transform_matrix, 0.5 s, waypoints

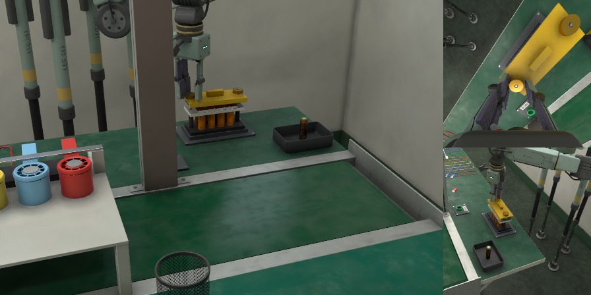R 671 -98 123, 0 0 -100, 97 23 0, 31. Camera 1673 -970 633, -64 63 -45, 70 72 1
matrix: -0.231 0.973 -0.002 0.671 0.973 0.231 -0.001 -0.098 -0.001 -0.002 -1.000 0.123; gripper: 0.031

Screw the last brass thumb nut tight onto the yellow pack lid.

matrix: -0.987 0.161 0.000 0.670 0.161 0.987 -0.002 -0.097 -0.001 -0.002 -1.000 0.123
